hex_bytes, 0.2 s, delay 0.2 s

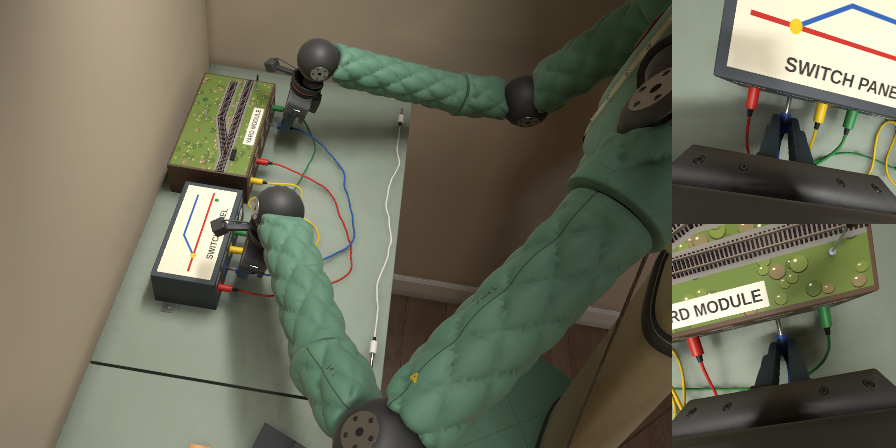R -20 1124 1219, -29 95 6, 14 -2 99, 13. L -81 1125 807, -29 95 9, 14 -5 99, 13. Camera 1174, 7 77 64, 100 -8 0

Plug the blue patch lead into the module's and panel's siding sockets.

87E802824800800800FF087F7F9823800800800FEE
